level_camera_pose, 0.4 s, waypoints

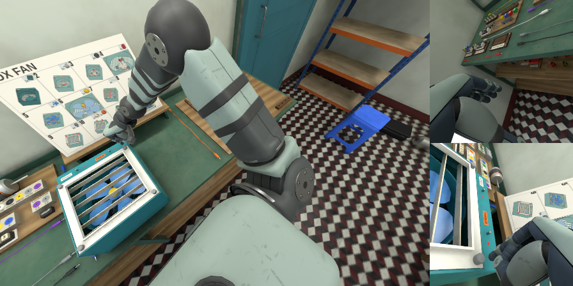R -353 472 305, -11 99 -1, -99 -11 -4, 0, tips 17 37 67, 14 40 105, 5 36 63, -8 34 55. L -461 472 -444, 0 100 0, 99 0 15, 81, tips 13 10 103, 18 -89 104, 3 -89 105, -11 -90 102. Base. Head -48 57. Camera 640, 0 84 54, 100 0 0
R412618326489599499401489496000t500500500i500500500m500500500r500500500 L385618139500600500599500515081t500500500i500500500m500500500r500500500 B500500500 E500500

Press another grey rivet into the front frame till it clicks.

R412623326489599500401489496000t501500500
